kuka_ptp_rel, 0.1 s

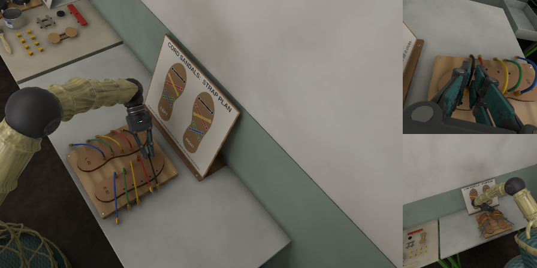R joints 134 -9 25 89 -49 -88 149, 740 -100 97, -14 -76 -64, -98 19 0, 10. Torso joints 515. Base. Camera 456 -715 1206, 37 43 -82, 83 -55 8

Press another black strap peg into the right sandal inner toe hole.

PTP_REL {A1 -0.22, A2 -0.18, A3 -0.05, A4 -0.18, A5 0.07, A6 0.06, A7 0.06}
GRIP(0.0)
